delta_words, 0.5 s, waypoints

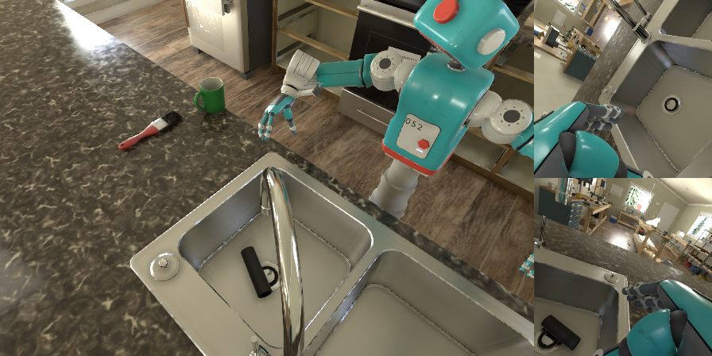R 33 493 538, 11 85 -52, -89 -15 -43, 63, tips 10 -8 81, 14 69 82, 3 70 83, -8 70 80, -19 69 68. L 458 495 242, 0 100 0, 68 0 73, 63, tips 10 8 81, 14 -69 82, 3 -70 83, -8 -70 80, -19 -69 68. Camera 869, 1 77 64, 100 -1 0

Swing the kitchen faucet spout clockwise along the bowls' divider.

R left 23 up 76 near 141 tipnear 29 cw 17 tipright 10 L near 1
